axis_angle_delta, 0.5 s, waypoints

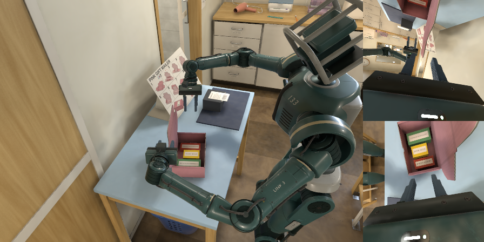R 529 -175 199, -5 45 -89, 99 11 0, 40. L 568 147 270, 10 -94 -32, 99 11 -1, 40. Base. Camera 317 850 1019, 19 -74 -65, -98 -20 -6

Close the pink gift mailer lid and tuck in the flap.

right position: 7.4 -1.7 2.0; rotation: 0.99 0.15 0.01 9.3
left position: 0.2 -1.1 -0.3; rotation: -1.00 0.01 0.01 0.5
base: 0.0 0.0 0.0
